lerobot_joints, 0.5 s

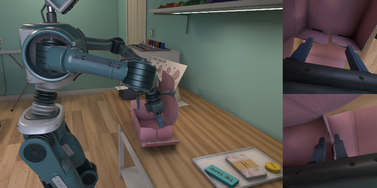R joints 83 35 -106 107 61 -70 81, 465 -121 84, 28 -1 -96, -2 -100 1, 22. L joints 83 31 -105 96 82 -73 -24, 453 116 80, 0 0 -100, -100 1 0, 77. Torso joints 440. Base. Camera 182 -1023 530, 20 93 -31, 98 -20 1
{"right_j1.pos": 82.5, "right_j2.pos": 34.6, "right_j3.pos": -105.6, "right_j4.pos": 106.7, "right_j5.pos": 61.0, "right_j6.pos": -70.0, "right_j7.pos": 81.0, "right_grip.pos": 20, "left_j1.pos": 83.5, "left_j2.pos": 30.8, "left_j3.pos": -104.6, "left_j4.pos": 96.0, "left_j5.pos": 82.0, "left_j6.pos": -72.9, "left_j7.pos": -23.7, "left_grip.pos": 70, "t1.pos": 439.6, "forward.pos": 0.0, "left.pos": 0.0, "turn_left.pos": 0.0}

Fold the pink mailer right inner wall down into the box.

{"right_j1.pos": 86.1, "right_j2.pos": 52.5, "right_j3.pos": -102.6, "right_j4.pos": 111.7, "right_j5.pos": 79.2, "right_j6.pos": -69.7, "right_j7.pos": 62.3, "right_grip.pos": 11, "left_j1.pos": 83.0, "left_j2.pos": 30.7, "left_j3.pos": -105.1, "left_j4.pos": 95.6, "left_j5.pos": 81.3, "left_j6.pos": -72.4, "left_j7.pos": -23.3, "left_grip.pos": 69, "t1.pos": 438.3, "forward.pos": 0.0, "left.pos": 0.0, "turn_left.pos": 0.0}
